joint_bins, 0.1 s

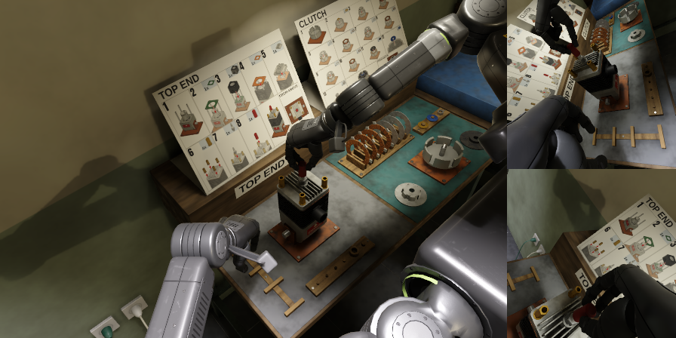R joints 111 28 -105 117 68 -59 69, 424 3 1126, 4 1 -100, 86 51 3, 7, tips 15 34 123, 23 59 125, 2 53 123, -10 43 56, -22 42 51. L joints 99 82 -97 129 101 -54 -16, 335 238 1092, 1 0 -100, -50 87 0, 20, tips 15 -22 124, 15 -71 125, 6 -44 74, -10 -40 66, -21 -39 60. Torso joints 393. Base. Camera -42 435 1787, 58 -37 -72, -62 -78 -10

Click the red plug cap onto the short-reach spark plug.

128 128 128 128 128 128 128 0 128 128 128 128 128 128 128 128 128 128 128 128 128 128 128 128 128 128 128 128 128 128 53 128 128 128 128 128 128 128 128 128 128 128 128 128 128 128 128 128 128 128
